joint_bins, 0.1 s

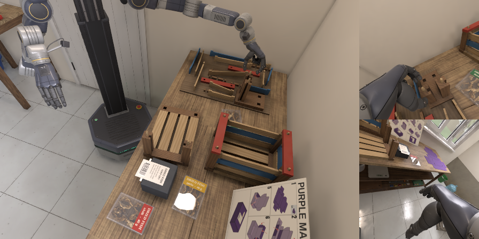R joints 83 28 -77 139 27 -103 18, 357 -234 194, 0 0 -100, 100 0 0, 96, tips 15 -12 123, 21 106 124, 4 106 125, -13 107 122, -28 104 102. L joints 80 76 -74 54 69 -55 23, 510 662 187, 19 -18 -97, -68 -73 0, 49, tips 15 -15 124, 24 -79 125, 6 -79 126, -10 -40 66, -22 -39 59. Torso joints 575. Base. Camera 1102 -83 826, -54 31 -78, 43 90 6

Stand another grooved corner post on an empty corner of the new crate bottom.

128 128 128 128 128 128 128 255 128 128 128 128 128 128 128 128 128 128 128 128 128 128 128 127 124 128 126 126 132 126 131 128 128 128 128 128 128 128 128 128 128 128 128 128 128 128 128 128 128 128
